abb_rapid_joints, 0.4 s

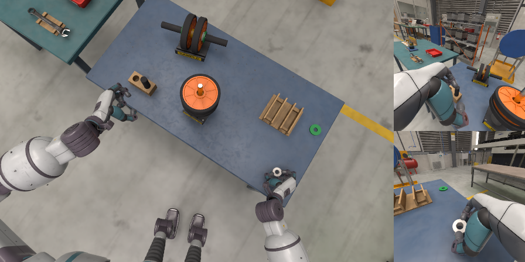R joints -5 45 -10 126 -11 -70 121, 497 -396 13, 51 19 -84, 35 -94 0, 19, tips 24 30 134, 26 84 134, 8 54 83. L joints 40 70 -27 136 34 -65 104, 614 265 300, 33 -51 -80, -84 -54 0, 29, tips 24 -24 133, 24 -92 135, 8 -54 93. Torso joints 504. Camera 408 -39 1154, 18 5 -98, 21 -98 -1
T_ROB_R: MoveAbsJ [-4.6,45.4,-10.4,126.0,-11.5,-70.2,121.4], vmax, fine, tool0;
T_ROB_R: g_MoveTo 19.1;
T_ROB_R: Set_thumb [24.2,29.8,133.8];
T_ROB_R: Set_index [25.8,84.2,134.0];
T_ROB_R: Set_middle [8.4,54.3,82.5];
T_ROB_L: MoveAbsJ [39.5,69.8,-27.3,135.7,34.1,-64.8,103.7], vmax, fine, tool0;
T_ROB_L: g_MoveTo 29.2;
T_ROB_L: Set_thumb [24.3,-23.6,133.2];
T_ROB_L: Set_index [24.4,-92.4,135.5];
T_ROB_L: Set_middle [8.4,-54.0,92.8];
Set_torso [503.9];

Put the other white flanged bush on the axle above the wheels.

T_ROB_R: MoveAbsJ [-4.6,45.5,-10.2,126.4,-11.3,-70.5,121.3], vmax, fine, tool0;
T_ROB_R: g_MoveTo 4.7;
T_ROB_R: Set_thumb [25.2,43.4,129.1];
T_ROB_R: Set_index [27.7,71.9,130.0];
T_ROB_R: Set_middle [8.4,55.4,78.2];
T_ROB_L: g_MoveTo 29.9;
T_ROB_L: Set_thumb [24.3,-23.4,134.0];
T_ROB_L: Set_index [24.1,-92.4,135.4];
T_ROB_L: Set_middle [8.4,-54.0,92.9];
